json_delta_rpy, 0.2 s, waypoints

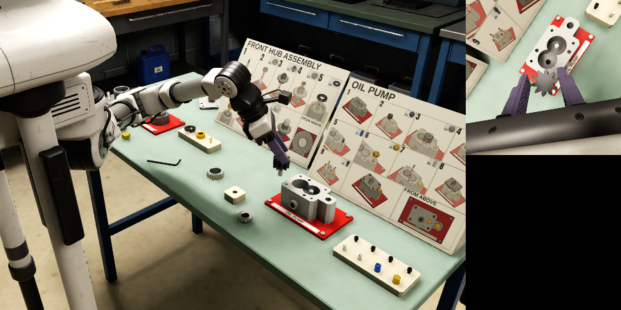R 651 -210 152, 36 -42 -83, -75 -66 0, 41. Base. Camera -131 -783 717, 62 59 -51, 69 -72 1

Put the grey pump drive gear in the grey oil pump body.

{"arm": {"position": {"x": 17.9, "y": -28.6, "z": 1.9}, "rotation": {"roll": -0.2, "pitch": -0.5, "yaw": 6.5}, "grip": 0.01}, "base": {"forward": 0.0, "left": 0.3, "turn_left": 0.0}}
